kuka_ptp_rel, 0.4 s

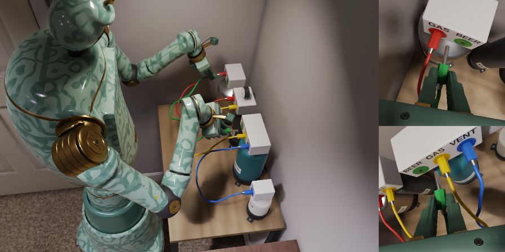R joints 37 11 -49 117 58 -125 -67, 454 -22 1055, 54 18 -82, -13 -94 -30, 15. L joints 17 14 -1 120 62 -134 -116, 464 290 1021, 46 2 -89, 12 -99 3, 15. Torso joints 440. Base. Camera 231 -726 1998, 9 61 -79, 99 -13 1

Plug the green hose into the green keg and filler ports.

R: PTP_REL {A1 3.18, A2 -1.87, A3 -3.21, A4 -8.16, A5 -0.97, A6 7.38, A7 -8.54}
R: GRIP(0.1)
L: PTP_REL {A1 -1.05, A2 1.60, A3 -4.78, A4 -1.78, A5 -6.32, A6 8.65, A7 -8.54}
L: GRIP(0.0)
SET_torso({t1 0.9})
